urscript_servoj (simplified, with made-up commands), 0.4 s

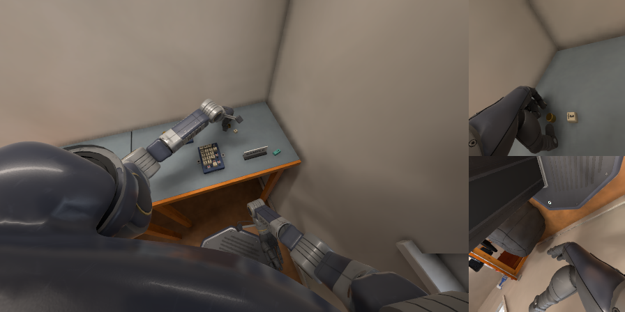R joints -29 20 -38 24 28 -109 8, 108 -149 656, -73 -62 27, -19 -19 -96, 96, tips 15 -12 123, 21 106 124, 4 106 125, -13 107 122, -28 104 102. L joints 46 45 -73 74 26 -53 26, 616 244 814, 6 0 -100, -100 0 -6, 20, tips 17 -22 107, 17 -72 108, 6 -43 74, -10 -40 66, -21 -39 59. Torso joints 592. Base. Camera 97 24 1438, 49 18 -86, 34 -94 0
right: servoj([-0.5089, 0.3448, -0.6593, 0.4137, 0.4909, -1.9020, 0.1449])
right: rq_move(0)
right: set_thumb([0.015, -0.012, 0.123])
right: set_index([0.021, 0.106, 0.124])
right: set_middle([0.004, 0.106, 0.125])
right: set_ring([-0.013, 0.107, 0.122])
right: set_little([-0.028, 0.104, 0.102])
left: servoj([0.8090, 0.7939, -1.2748, 1.2896, 0.4556, -0.9198, 0.4563])
left: rq_move(202)
left: set_thumb([0.017, -0.022, 0.107])
left: set_index([0.017, -0.072, 0.108])
left: set_middle([0.006, -0.043, 0.074])
left: set_ring([-0.010, -0.040, 0.066])
left: set_little([-0.021, -0.039, 0.059])
set_torso([0.592])
set_base([0.000, 0.000, 0.0000])

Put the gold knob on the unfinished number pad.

right: servoj([-0.5100, 0.3459, -0.6591, 0.4119, 0.4915, -1.9011, 0.1444])
left: servoj([0.8044, 0.7840, -1.2758, 1.2692, 0.4480, -0.8982, 0.4545])
left: rq_move(221)
left: set_thumb([0.017, -0.027, 0.107])
left: set_index([0.017, -0.067, 0.108])
set_base([0.000, 0.000, 0.0003])
